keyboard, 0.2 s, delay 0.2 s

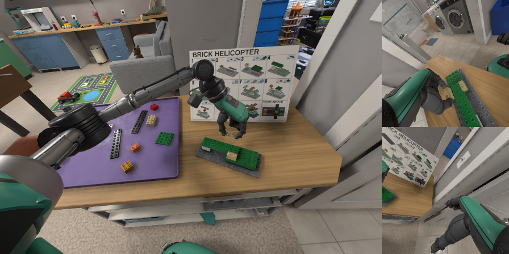R 388 102 76, 0 100 0, 37 0 93, 96, tips 15 -12 123, 21 106 124, 4 106 125, -13 107 122, -28 104 102. L 102 356 303, -2 100 -2, -92 -1 39, 14, tips 16 -27 124, 15 -67 125, 7 -45 62, -10 -43 56, -22 -42 51. Base. Camera 458, -6 71 70, 100 8 0

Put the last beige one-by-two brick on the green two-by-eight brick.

L> d3 f8 x14
